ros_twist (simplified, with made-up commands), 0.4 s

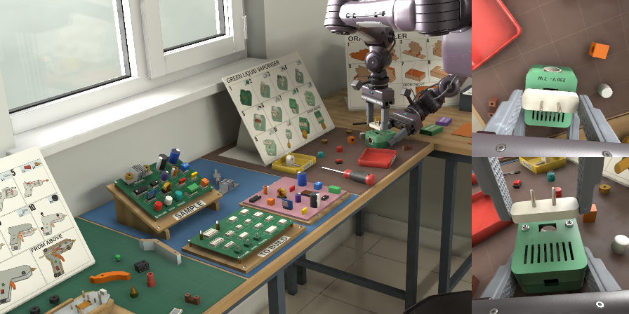R 455 -68 758, 20 87 -45, 97 -23 0, 66. L 461 -40 817, 0 0 -100, 97 -23 0, 63. Base. Camera -827 1508 1478, 75 -56 -36, -62 -78 -6

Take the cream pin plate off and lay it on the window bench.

right_twist: {linear: {x: 0.000, y: 0.000, z: 0.000}, angular: {x: 0.00, y: 0.00, z: 0.00}}
right_gripper: {position: 0.056}
left_twist: {linear: {x: 0.045, y: 0.104, z: 0.019}, angular: {x: 0.00, y: 0.00, z: 0.00}}
left_gripper: {position: 0.054}
cmd_vel: {linear: {x: 0.000, y: 0.000}, angular: {z: 0.000}}
